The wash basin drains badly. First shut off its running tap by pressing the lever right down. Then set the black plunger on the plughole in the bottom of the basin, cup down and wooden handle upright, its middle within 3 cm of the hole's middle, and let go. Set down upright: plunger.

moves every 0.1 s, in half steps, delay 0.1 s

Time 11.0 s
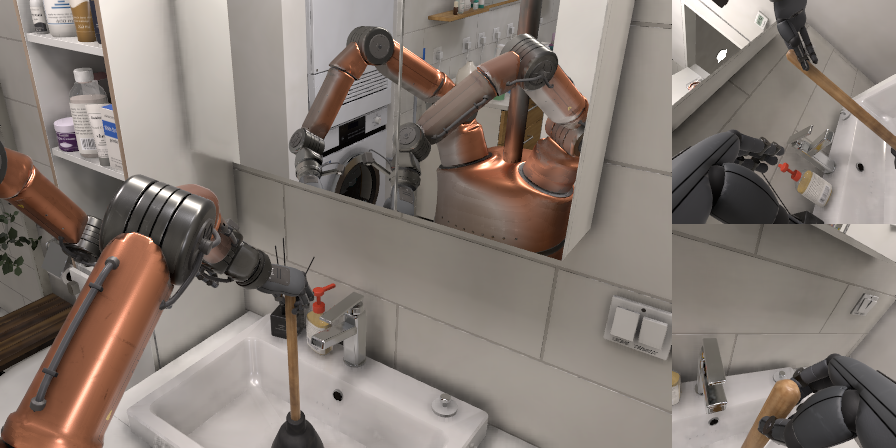C526 R476657482498590544600500505013t513528604i517554605m504554605r490549602e451577393 L425669505539592507410540484081t513511603i518411604m503411605r489410602e365581453

R498508499
R499496497
hold
R500498500
R500498500
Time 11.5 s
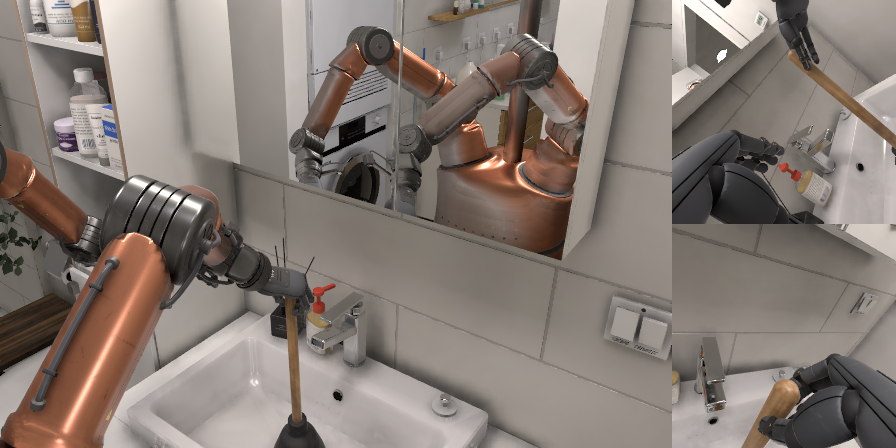C526 R476658482498590544600500505013t513528604i517554605m504554605r490549602e451577393 L425669505539592507410540484081t513511603i518411604m503411605r489410602e365581453

hold
hold
R500498500t502516494i500488496m500496498
R500502500t501506498i500495499m500499499
Rt500499500i500501500m500501500r500501500
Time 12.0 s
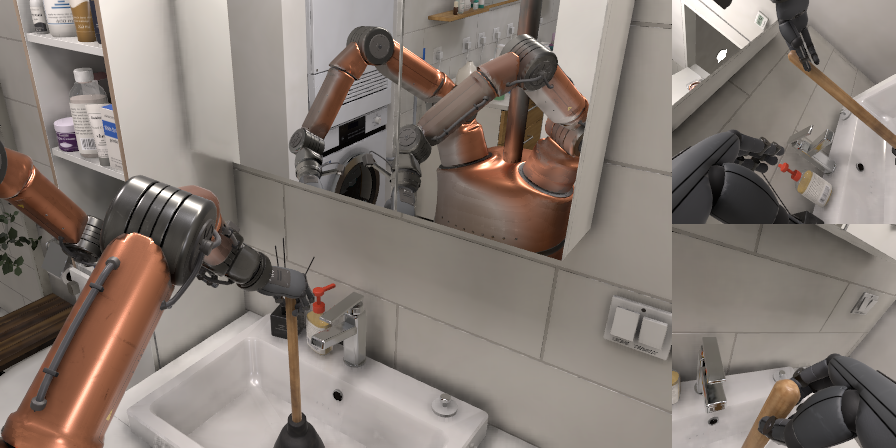C526 R476658482498590544600500505013t513528604i517554605m504554605r490549602e451578393 L425669505539592507410540484081t513511603i518411604m503411605r489410602e365581453

Rt500497500i500503500m500503500r500503500
R498500499t500495500i500505500m500505500r500506500
R498496499t500482499i500515499m500514500r500517500
R499484495t500472499i500528498m500526500r500523501
R501472487t500468499i500530498m500525502r500533500
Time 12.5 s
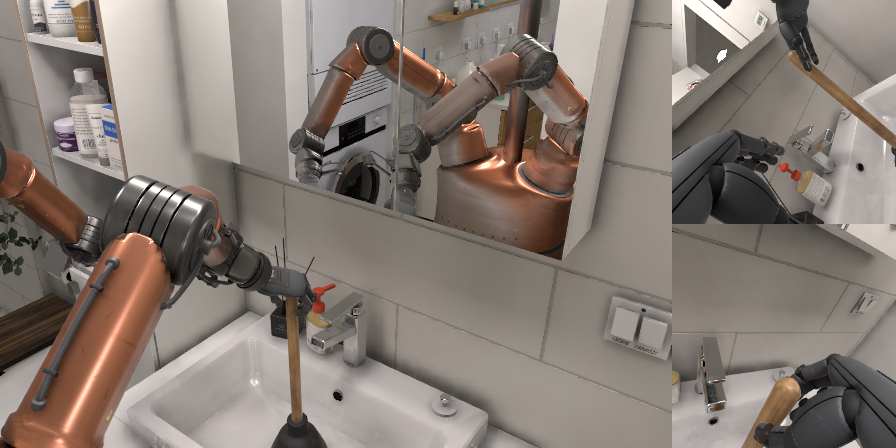C526 R476658482498590544600500505034t513517605i517565606m504564605r490560603e451578393 L425669505539592507410540484081t513511603i518411604m503411605r489410602e365581453

R500456477i500520499m500520500r500522500
R501440468i500507499m500511499r500515498
R503434453r500506499
R507438439
R509454424498500499500m500501500
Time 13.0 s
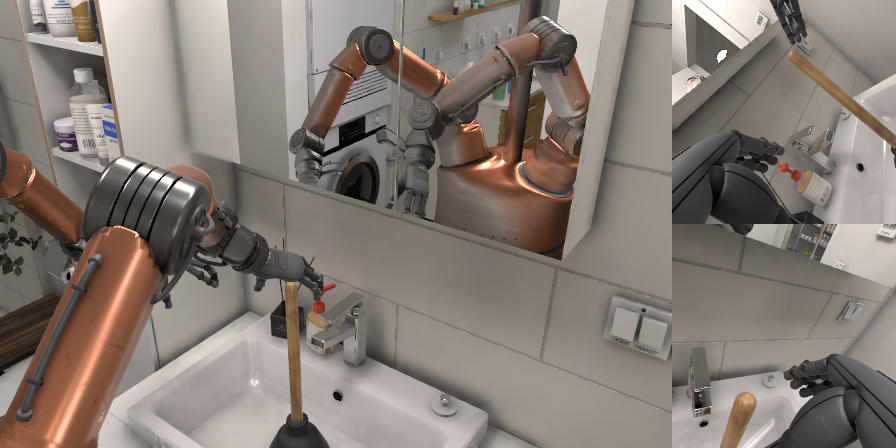C526 R476644473498590544600500505081t513490603i517589604m504589605r489589602e452569384 L424669505539592507410540484081t513511603i518411604m503411605r489410602e365581453

R509468415
R510478410
R510482413
R508484425
R507488441
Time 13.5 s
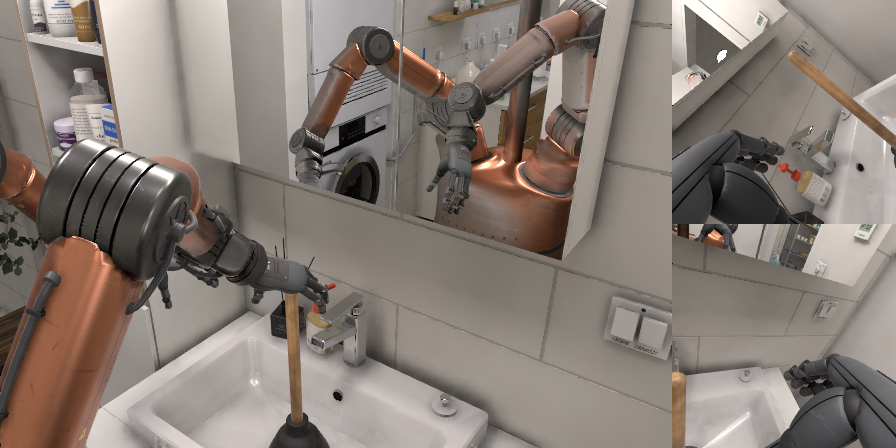C526 R479636450498590544600499505081t513490603i517589604m504590605r489590602e453558363 L425669505539592507410540484081t513511603i518411604m503411605r489410602e365581453

R503494467
hold
hold
hold
hold
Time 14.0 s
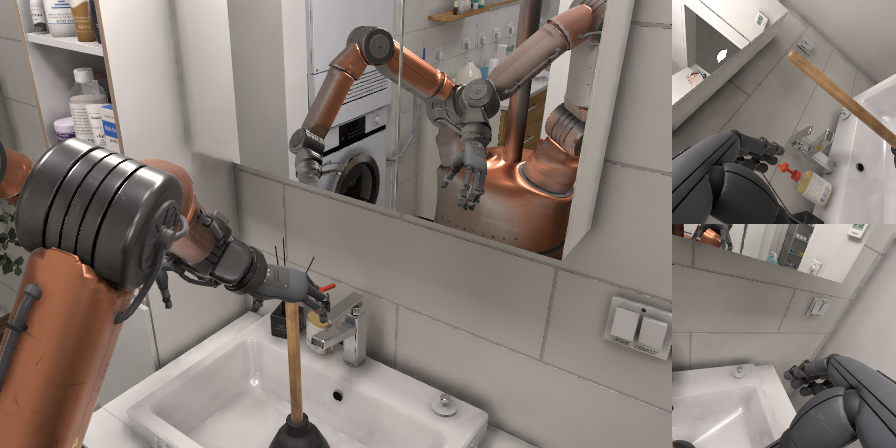C526 R479635444498590544600500505081t513490603i517589604m504590605r489590602e453555356 L425669505539592507410540484081t513511603i518411604m503411605r489410602e365581453

hold
hold
hold
hold
hold
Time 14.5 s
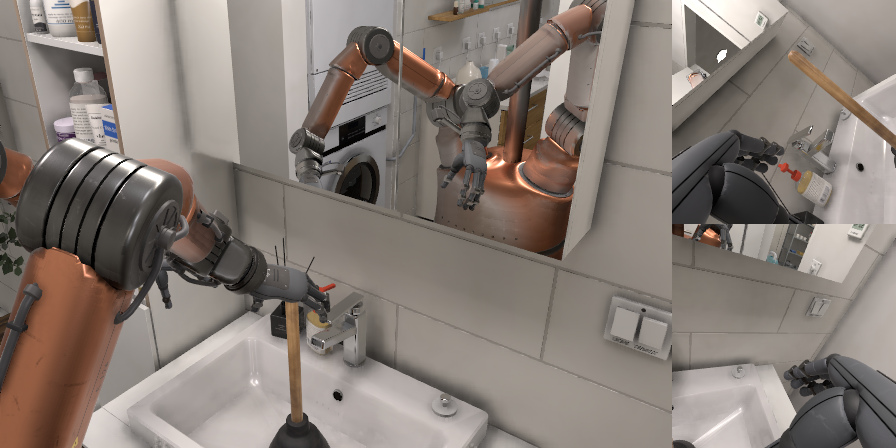C526 R479635444498590544600500505081t513490603i517589604m504590605r489590602e453555356 L425669505539592507410540484081t513511603i518411604m503411605r489410602e365581453

hold
hold
hold
hold
hold
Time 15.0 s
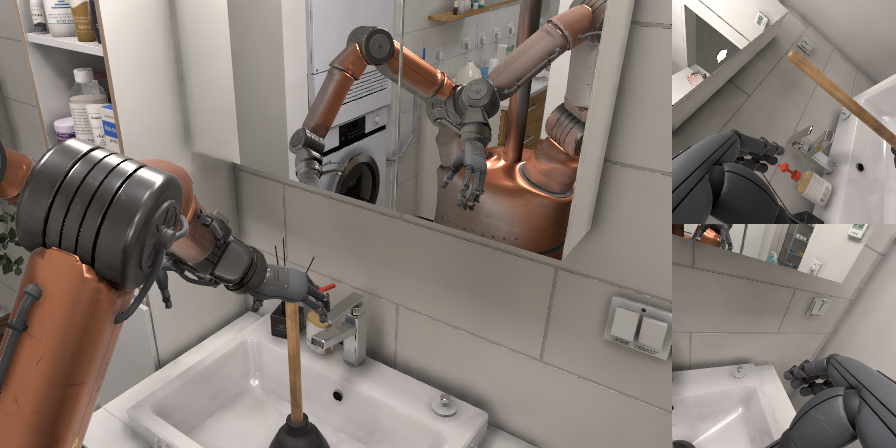C526 R479635444498590544600500505081t513490603i517589604m504590605r489590602e453555356 L425669505539592507410540484081t513511603i518411604m503411605r489410602e365581453

hold
hold
hold
hold
hold
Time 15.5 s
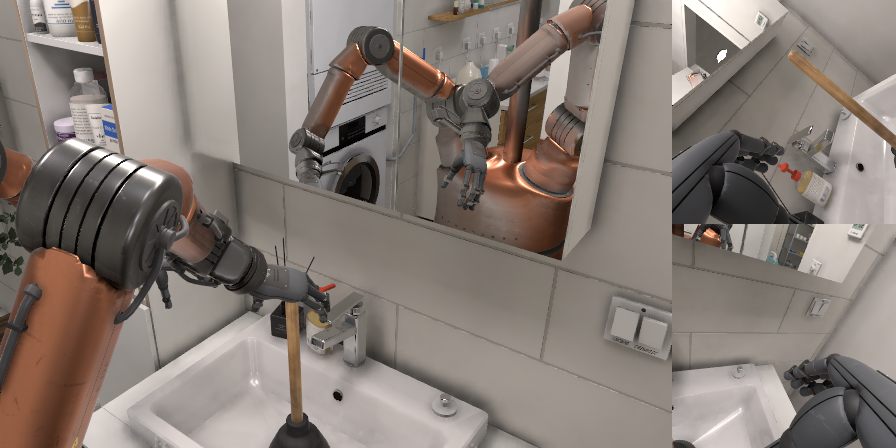C526 R479635444498590544600500505081t513490603i517589604m504590605r489590602e453555356 L425669505539592507410540484081t513511603i518411604m503411605r489410602e365581453

hold
hold
hold
hold
hold
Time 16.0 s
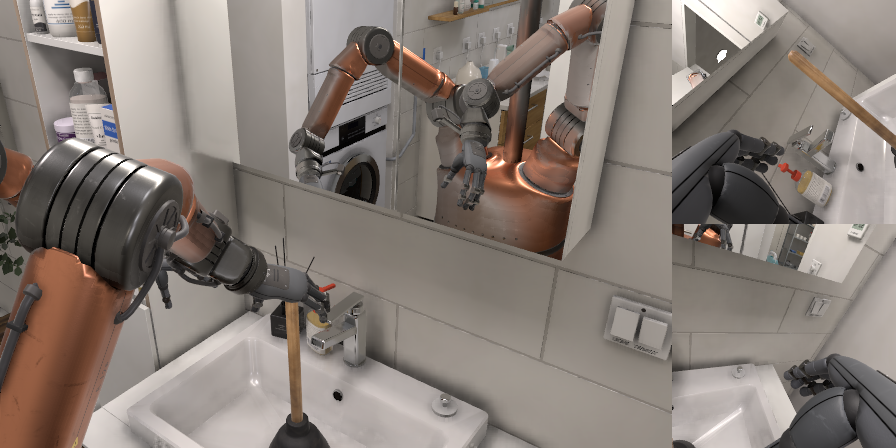C526 R479635444498590544600500505081t513490603i517589604m504590605r489590602e453555356 L425669505539592507410540484081t513511603i518411604m503411605r489410602e365581453

done
